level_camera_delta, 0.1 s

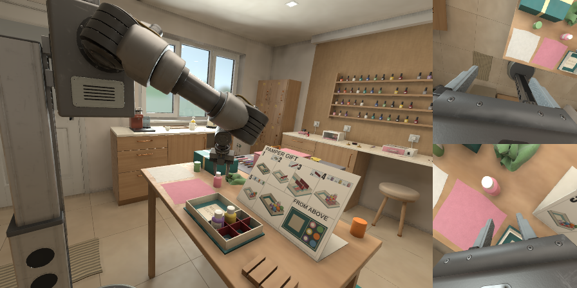R 51 340 886, 5 94 33, 99 1 -17, 48. L -364 -62 1231, 0 100 0, 61 0 -80, 110. Base. Camera 466, 2 22 97, 100 -8 0

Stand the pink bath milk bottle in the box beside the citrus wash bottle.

R493501548500500500500 L500500500 B500500500
